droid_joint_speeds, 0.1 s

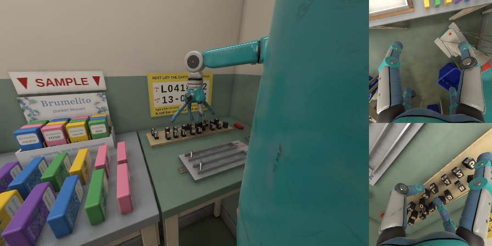R joints 9 85 -17 98 85 -82 44, 358 -560 87, 0 1 -100, 85 -53 -1, 27, tips 0 -24 122, 96 0 109, 0 16 121, -96 0 109. L joints 89 55 -49 111 -71 110 -10, 378 179 346, 0 0 -100, 0 -100 0, 126, tips 0 73 123, 73 0 123, 0 -73 123, -73 0 123. Torso joints 503. Base. Head -60 22. Camera 123 -80 284, 47 -80 -37, -86 -51 0

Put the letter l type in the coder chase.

[0.22, -0.28, -0.18, -0.41, -0.19, -0.01, 0.11, 0.92, 0.000, 0.091, -0.043, -0.042, 0.000, 0.033, 0.000, -0.122, -0.060, 0.042, 0.000, 0.033, 0.01, -0.01, 0.00, 0.00, 0.00, 0.00, 0.01, 0.00, 0.000, 0.000, 0.000, 0.000, 0.000, 0.000, 0.000, 0.000, 0.000, 0.000, 0.000, 0.000, 0.000, 0.000, 0.000, 0.00, 0.00, 0.00]
